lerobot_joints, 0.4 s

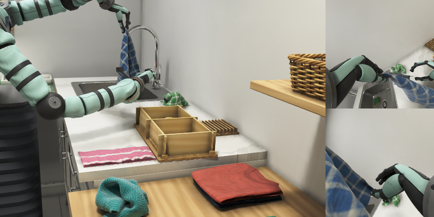R joints 31 21 -19 77 129 -31 -4, 583 -65 188, 10 99 -4, 95 -8 29, 24, tips 13 21 105, 18 58 105, 4 58 105. L joints 104 28 -68 88 103 -129 138, 518 -16 360, 17 6 -98, -94 -29 -18, 0, tips 12 -34 106, 17 -44 106, 4 -42 105. Torso joints 360. Base. Camera 167 -1450 443, 33 90 -27, 94 -34 3
{"right_j1.pos": 31.4, "right_j2.pos": 21.4, "right_j3.pos": -18.6, "right_j4.pos": 77.2, "right_j5.pos": 128.7, "right_j6.pos": -31.3, "right_j7.pos": -4.1, "right_grip.pos": 30, "right_thumb_x.pos": 12.6, "right_thumb_y.pos": 21.0, "right_thumb_z.pos": 104.6, "right_index_x.pos": 17.8, "right_index_y.pos": 57.9, "right_index_z.pos": 105.1, "right_middle_x.pos": 3.6, "right_middle_y.pos": 57.9, "right_middle_z.pos": 105.5, "left_j1.pos": 104.2, "left_j2.pos": 27.9, "left_j3.pos": -68.0, "left_j4.pos": 87.9, "left_j5.pos": 103.4, "left_j6.pos": -128.8, "left_j7.pos": 137.8, "left_grip.pos": 0, "left_thumb_x.pos": 12.2, "left_thumb_y.pos": -34.1, "left_thumb_z.pos": 105.9, "left_index_x.pos": 17.2, "left_index_y.pos": -43.8, "left_index_z.pos": 105.9, "left_middle_x.pos": 3.9, "left_middle_y.pos": -41.7, "left_middle_z.pos": 104.8, "t1.pos": 360.1, "forward.pos": 0.0, "left.pos": 0.0, "turn_left.pos": 0.0}

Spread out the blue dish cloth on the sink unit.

{"right_j1.pos": 32.3, "right_j2.pos": 19.5, "right_j3.pos": -19.5, "right_j4.pos": 76.3, "right_j5.pos": 127.2, "right_j6.pos": -29.8, "right_j7.pos": -4.6, "right_grip.pos": 30, "right_thumb_x.pos": 12.6, "right_thumb_y.pos": 20.5, "right_thumb_z.pos": 104.6, "right_index_x.pos": 17.8, "right_index_y.pos": 58.2, "right_index_z.pos": 105.1, "right_middle_x.pos": 3.7, "right_middle_y.pos": 57.2, "right_middle_z.pos": 105.4, "left_j1.pos": 104.2, "left_j2.pos": 28.0, "left_j3.pos": -68.0, "left_j4.pos": 88.0, "left_j5.pos": 103.5, "left_j6.pos": -128.9, "left_j7.pos": 137.9, "left_grip.pos": 0, "left_thumb_x.pos": 14.4, "left_thumb_y.pos": -51.0, "left_thumb_z.pos": 100.4, "left_index_x.pos": 16.5, "left_index_y.pos": -32.8, "left_index_z.pos": 101.4, "left_middle_x.pos": 4.0, "left_middle_y.pos": -38.2, "left_middle_z.pos": 103.2, "t1.pos": 360.1, "forward.pos": 0.1, "left.pos": 0.0, "turn_left.pos": 0.0}
